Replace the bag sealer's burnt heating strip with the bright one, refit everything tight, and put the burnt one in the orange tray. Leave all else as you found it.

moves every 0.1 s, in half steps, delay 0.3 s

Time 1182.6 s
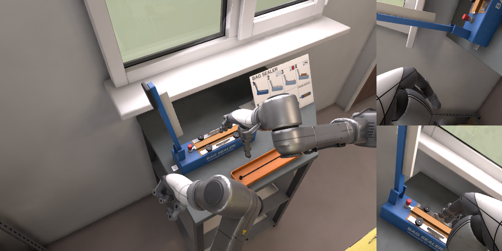C547 R530654372492600496453500588104t509490633i525612635m507612635r489613632e627638366 L477661323446582479546507411009t517467622i519431623m506453580r489456571e490667244

hold
hold
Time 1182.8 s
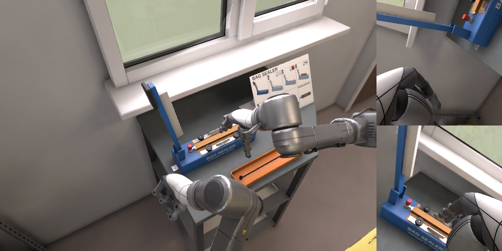C547 R530655372492600496453500588104t509490633i525612635m507612635r489613632e627638366 L477661323446582479546507411009t517467622i519431623m506453580r489456571e490667244

done
